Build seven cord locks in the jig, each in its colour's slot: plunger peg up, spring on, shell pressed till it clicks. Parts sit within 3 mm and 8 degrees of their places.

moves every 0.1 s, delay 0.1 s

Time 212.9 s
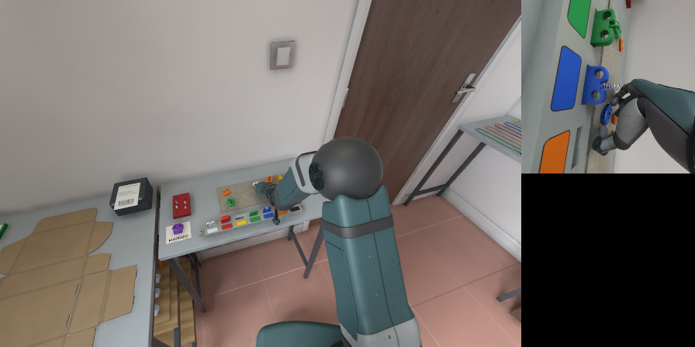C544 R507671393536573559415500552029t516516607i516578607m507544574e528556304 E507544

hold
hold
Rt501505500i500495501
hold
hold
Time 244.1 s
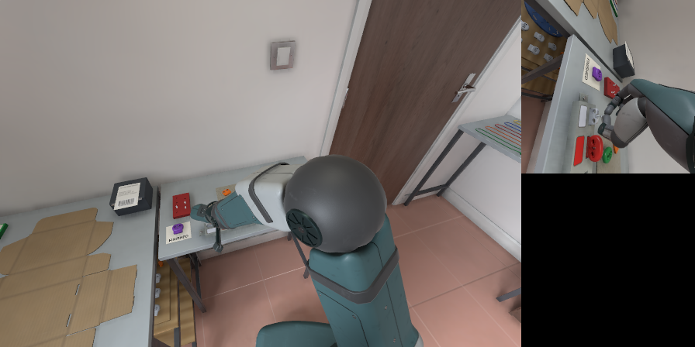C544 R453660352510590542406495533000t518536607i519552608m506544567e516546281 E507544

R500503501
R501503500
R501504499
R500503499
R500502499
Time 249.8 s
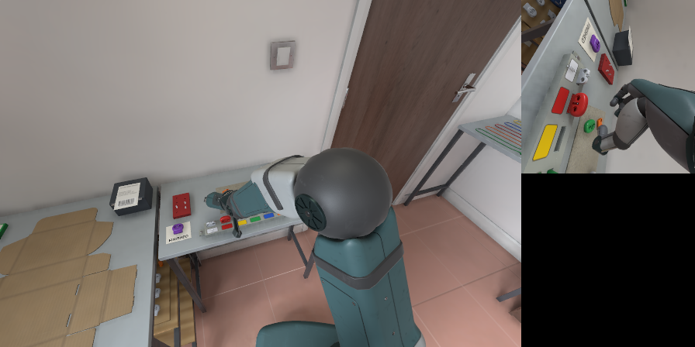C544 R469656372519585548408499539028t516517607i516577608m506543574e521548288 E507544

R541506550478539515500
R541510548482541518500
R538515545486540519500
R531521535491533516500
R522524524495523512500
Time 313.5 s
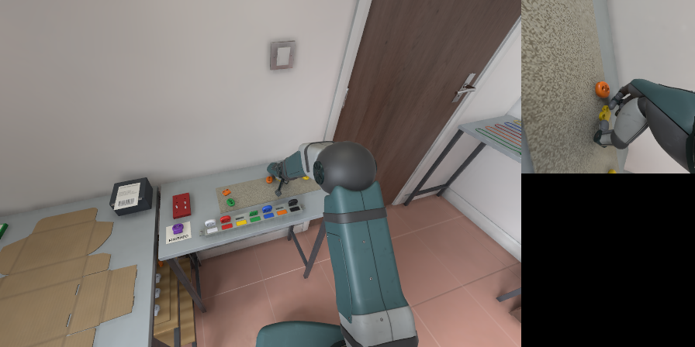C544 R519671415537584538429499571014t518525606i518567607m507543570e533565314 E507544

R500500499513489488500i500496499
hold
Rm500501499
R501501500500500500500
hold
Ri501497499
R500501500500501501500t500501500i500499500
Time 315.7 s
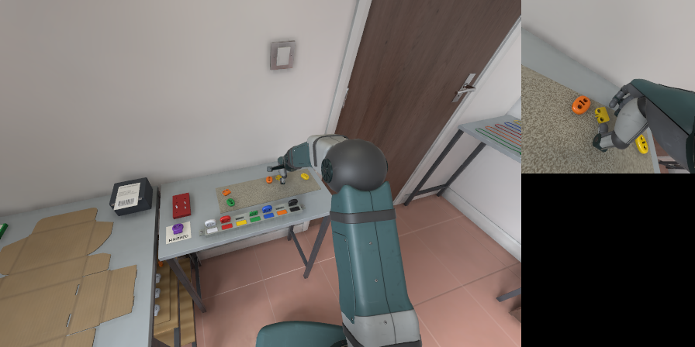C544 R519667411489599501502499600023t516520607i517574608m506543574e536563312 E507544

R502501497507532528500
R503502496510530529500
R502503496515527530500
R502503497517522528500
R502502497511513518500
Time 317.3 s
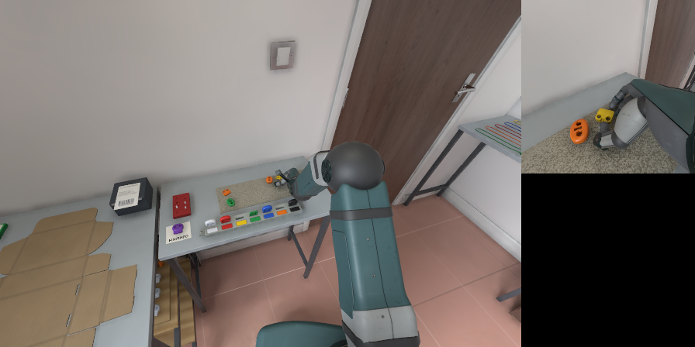C544 R518672414443570544561500579020t516522606i517571608m506543574e537566315 E507544

Rt501504500i501495500
Rt501504500i501495500
R500500500500500500500i500495500
Rt500502500i500495500
Rt500502500i500495500
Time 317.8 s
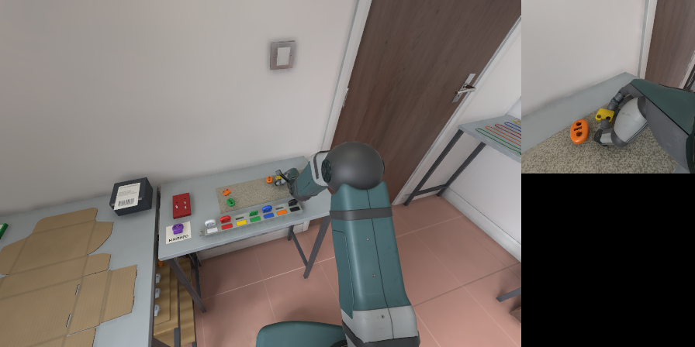C544 R518672414443570544561500579012t518527606i518565608m506543575e537566315 E507544

Rt499499500i500499499m500500499
Rt500501499i501498498m500500497
R500500500499499498500
R500500501493492489500t500504499i500496499m500500497
R500499501487485479500i500496499m500500497
R499499501485479475500t499502499i500497499m500500497
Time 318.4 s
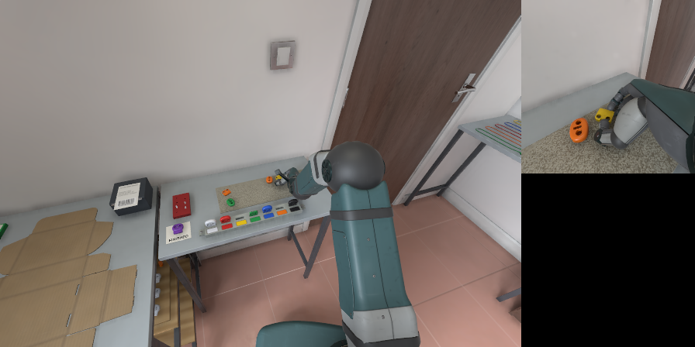C544 R518672414448578535555499583011t518527607i518564608m506543571e538565314 E507544

R499499500487476474500m500500497
R500499501491474475500i501496499
R500500501494472476500
R499500501496470476500
R499501500498469476500
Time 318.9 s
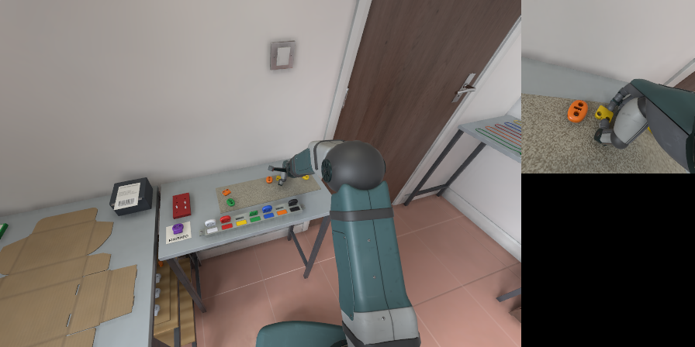C544 R519672413478598505517499599011t518527607i518564608m506543568e537565314 E507544

R499501500502469477500
R498501500505469478500
R498501500507470478500
R498501499509470478500t500502499
R499502499513471478500
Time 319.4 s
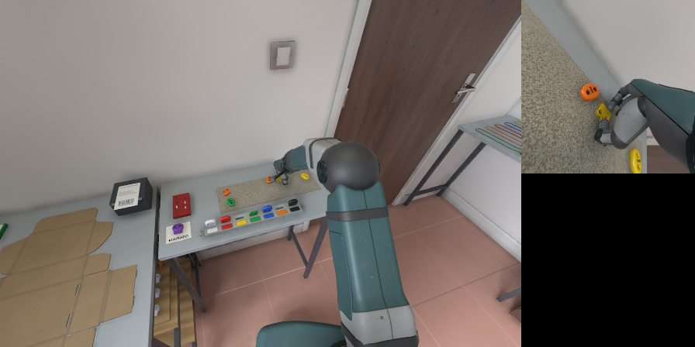C544 R520671413522597511456499590011t517527607i518564608m506543568e535565314 E507544

R499501499516473478500i500495498m500501499
R499501499519475478500
R499501499521479480500
R500501499514488487500
R501501500506496495500
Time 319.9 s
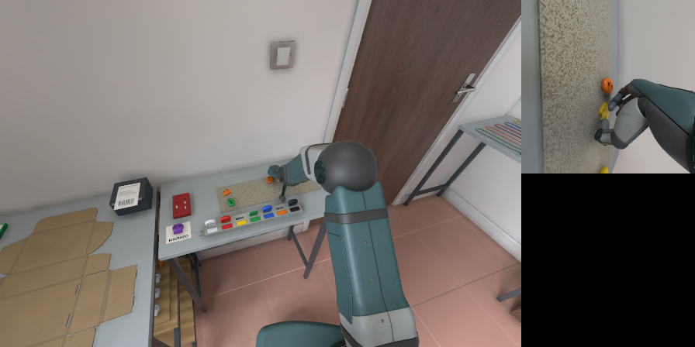C544 R520671414541576550423500564011t518528607i518564608m506544567e533564313 E507544

hold
R500501500500500500500
hold
hold
R501501500500501501500i500497499
Rt500501500i500499500
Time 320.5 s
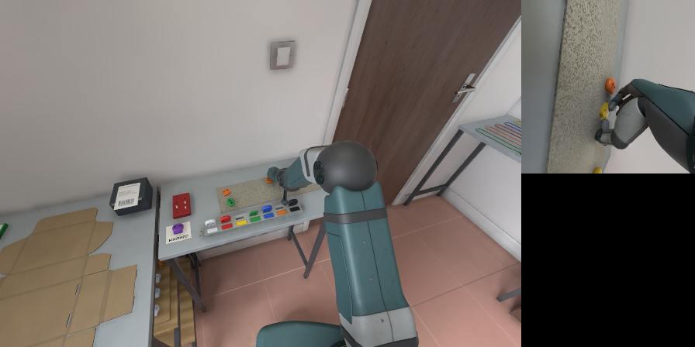C544 R521671415542572555421500561011t517528607i518564608m506544567e533564313 E507544

Rt500499500i500501500
R500500500t500496500i500503500
R500493500t499494501i499505499
R500485500499501502500t499490501i499511499m500499503
R501486499490509510500t499494500i499508500m500499505
R501492499480519519500t500498499m500500505
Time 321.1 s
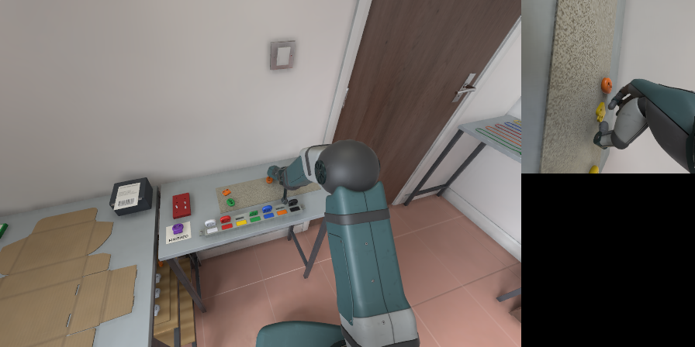C544 R521667414542574552422499563022t516520608i517572608m506544568e534562311 E507544

R500497498478526524500m500500504
R500498497481530525500m500500503
R500499497485533526500i500499500
R500499497489534526500
R500500497493535526500
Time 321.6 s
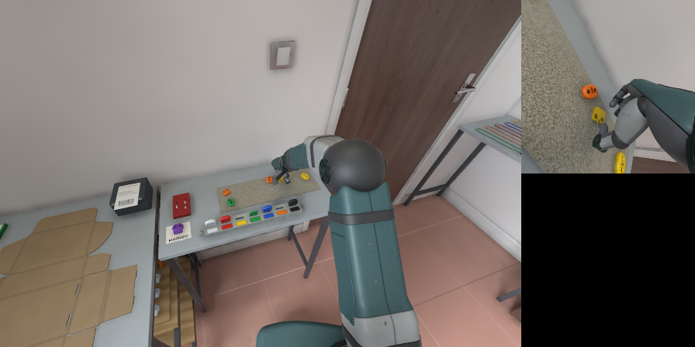C544 R520667411516598507464499593024t516520607i516574608m506543574e535562312 E507544

R501500497496535526500
R501500496500535526500
R500501496503534527500
R500501495507532528500
R500502495510530529500
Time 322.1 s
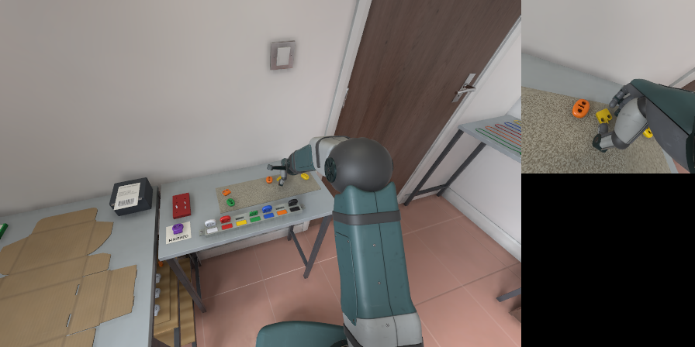C544 R518667409475597506521499598024t516520607i516574608m506543574e537561310 E507544

R500502495515527530500
R500503495517522528500
R500502497511513518500
R500501499
R500500500501501501500
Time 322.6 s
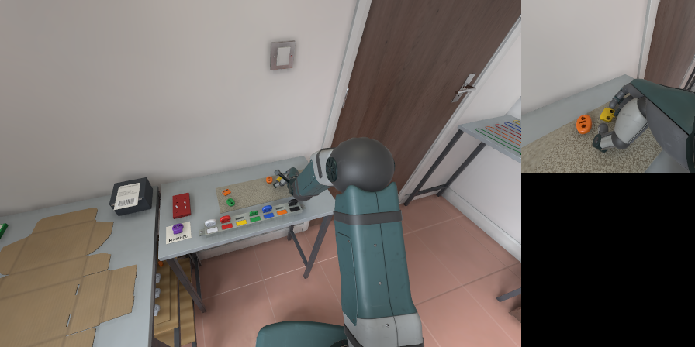C544 R517667408443570543560500580023t516520607i516574608m506543574e537561310 E507544

hold
hold
R503504508
R505509515500501500500
R504512512
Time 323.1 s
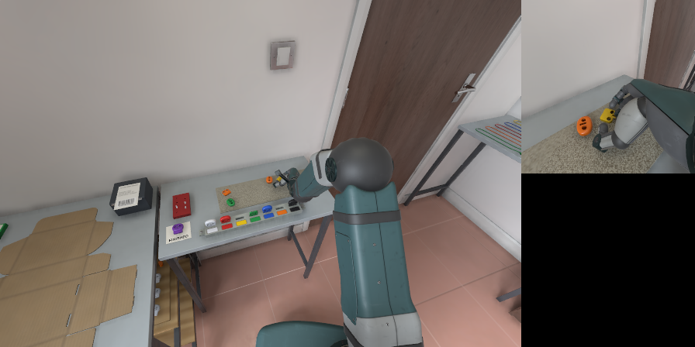C544 R517667410443569544561500580023t516520606i516574608m506543574e537562312 E507544

R502511505
R501506501
R501503500
hold
hold
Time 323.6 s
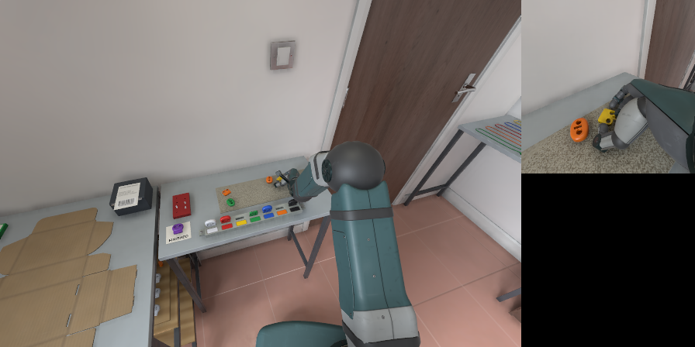C544 R518672413443569544561500579023t516520606i516574608m506543574e538566315 E507544

Ri500500499
Rt501504500i501495500
hold
Rt501505500i501495500
Ri500495500
Ri500495500
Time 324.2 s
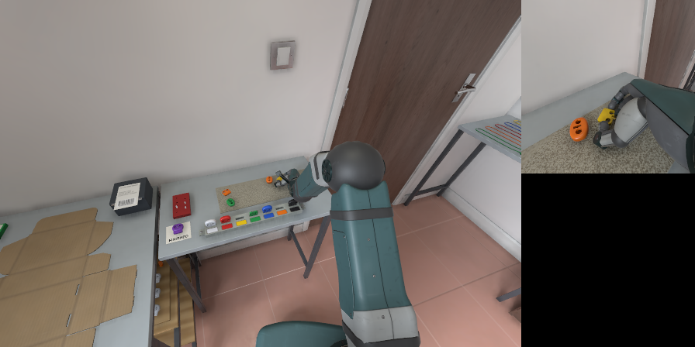C544 R518672413443569544561500579017t517524607i517568608m506543574e538566315 E507544

Ri500499500
Rt499499499i500499499m500500499
Rt499500499i500499499m500500497
R500499500t500502499i501496499
R500492500m500500497
R499486499498498498500m500500497
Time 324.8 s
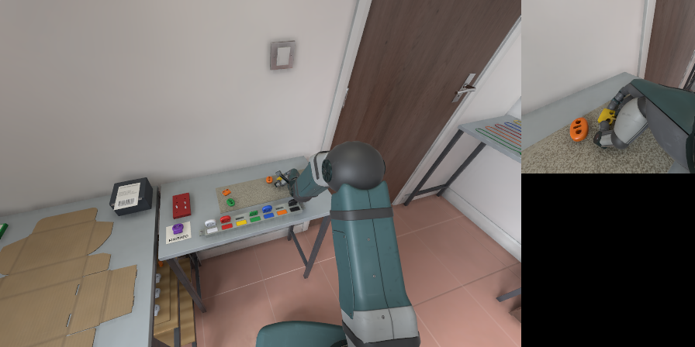C544 R518672413443569544561500579015t517524606i517566608m506543572e538566315 E507544

R496486494491489486500i500497499m500500497
R492489490484478474500
R490493487483470467500
R490496487486465467500
R490498488491462468500
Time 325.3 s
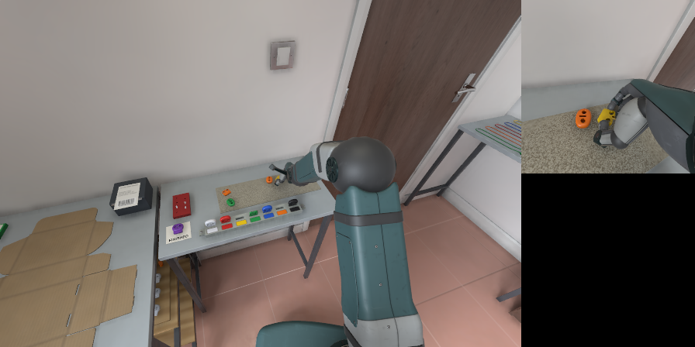C544 R516667408461591517538499593015t518525607i517566608m506543568e537559309 E507544

R490498489496459470500
R490499489501458471500
R490499488505457472500
R490500487510458472500
R490501487514458473500
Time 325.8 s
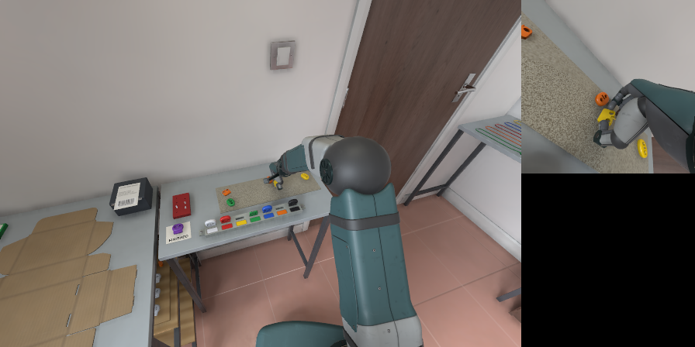C544 R513666401517598506458502591015t518525607i517566608m506543568e533557306 E507544

R489502486519461473500
R489504485523464475500
R491508487521474481500
R494511490516483487500
R497509495508492494500
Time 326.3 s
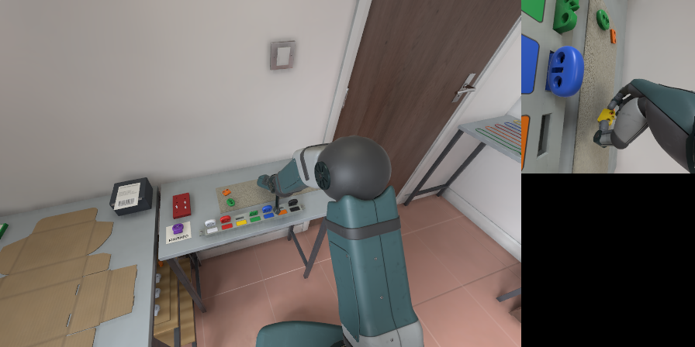C544 R509668396538574555415505552015t518525607i517566608m506543568e529555303 E507544

hold
R500500500500500500500
hold
Ri500497499
Rt500501500i500499500
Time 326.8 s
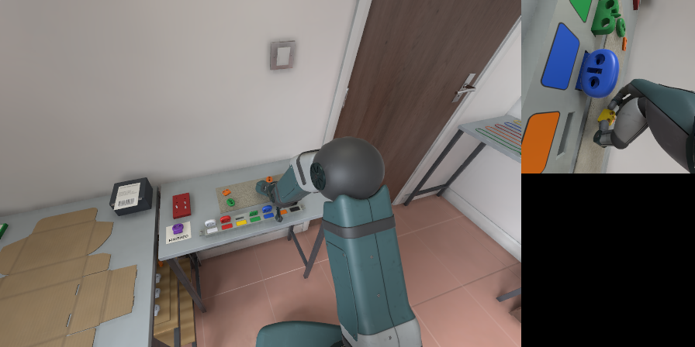C544 R508669395538570560413506548015t518525607i517566608m506543568e529556303 E507544

Rt500499500i500501500
Rt500496501i500503500
Rt499494500i499506500
Ri499508500m500500503
Ri499505499m500500504
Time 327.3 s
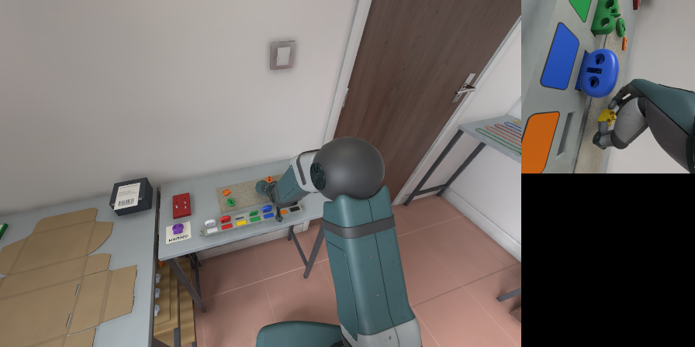C544 R509669395538570560413506548019t518522607i517569608m506543568e529556303 E507544

Rm500500505
R500500500498501501500
R501498502488511510500m500500502
R502495503478523519500
R502494503476531525500
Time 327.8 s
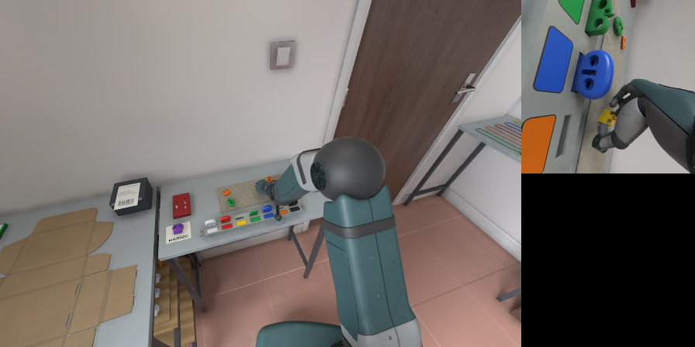C544 R509669395537580547418504557024t517519607i516574607m506543574e530555303 E507544

R502496503479535526500
R502498503483537526500
R502499502487539527500
R503499501492540528500
R502499501496537526500
